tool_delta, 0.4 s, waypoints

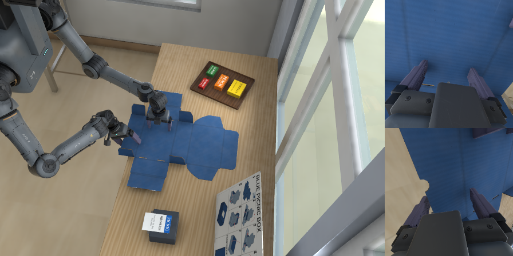R -245 1543 977, 48 87 -7, 86 -48 -14, 93. L -103 1529 1070, 0 100 0, -99 0 16, 94. Base. Camera 2324, 4 82 57, 100 -4 0

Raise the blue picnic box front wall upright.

R501526486504500499493 L500501509500500500501 B500500500
